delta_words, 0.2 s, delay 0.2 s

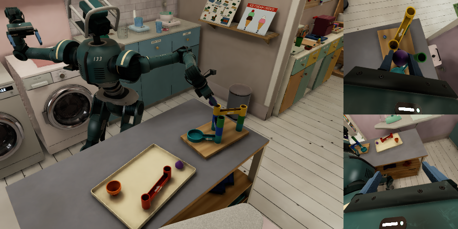R -728 416 1209, 51 55 -66, -77 -5 -63, 110. L 221 655 1062, 56 82 13, 23 0 -97, 39. Base. Camera 889, 1 57 82, 100 -1 0

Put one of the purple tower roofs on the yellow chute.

R away 1 L right 32 down 9 away 31 tipaway 0 close 39 B500500500
